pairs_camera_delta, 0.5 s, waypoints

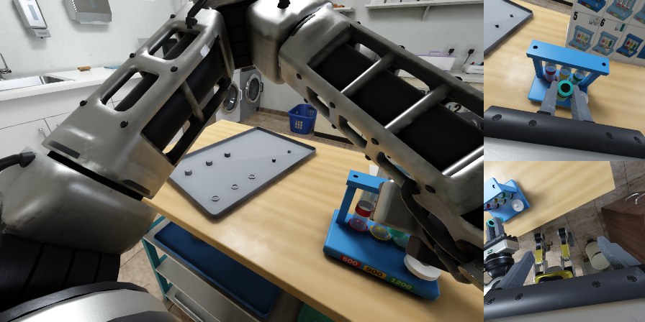R 355 33 26, 0 85 52, 70 37 -61, 110. L 236 78 293, 37 19 91, 87 27 -42, 22. Base. Head 46 32. Camera 379, 0 -85 -53

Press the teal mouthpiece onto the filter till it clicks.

R: position x=+0 y=-1 z=+0 | L: position x=+64 y=+35 z=+10 rotation rx=-0.6 ry=+0.7 rz=+0.3 grip=-10 | base forward=+0 left=+0 turn_left=+0.0
